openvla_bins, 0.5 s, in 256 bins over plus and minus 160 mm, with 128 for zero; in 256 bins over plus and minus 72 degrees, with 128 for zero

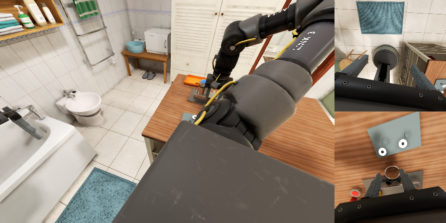R 234 -69 642, 1 66 75, -94 -25 23, 46. L -354 94 270, 0 70 72, 52 -61 60, 110. Base. Head -59 46. Camera 544, 0 -70 -72

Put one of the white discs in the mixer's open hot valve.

129 176 134 125 128 128 106 128 128 128 128 128 128 255 128 128 128 128 128
